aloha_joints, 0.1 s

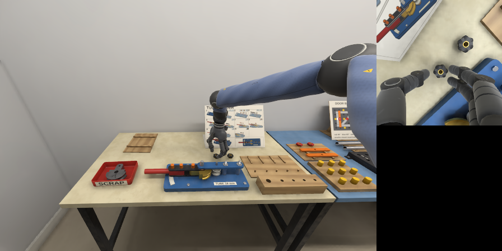R joints 114 6 -126 79 -61 29 -70, 880 41 45, 0 0 -100, -61 -80 0, 42, tips 0 -34 176, 15 31 178, -15 31 178. Torso joints 589. Base. Camera 146 22 585, 86 23 -45, 26 -97 0
[1.991, 0.103, -2.200, 1.375, -1.071, 0.514, -1.220, 0.28, 0.000, -0.034, 0.176, 0.015, 0.031, 0.178, -0.015, 0.031, 0.178, 0.589, 0.000, 0.000, 0.000]

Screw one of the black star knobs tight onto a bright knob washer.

[1.979, 0.103, -2.202, 1.376, -1.064, 0.501, -1.217, 0.27, 0.000, -0.033, 0.176, 0.015, 0.031, 0.178, -0.015, 0.032, 0.178, 0.589, 0.000, 0.000, 0.000]
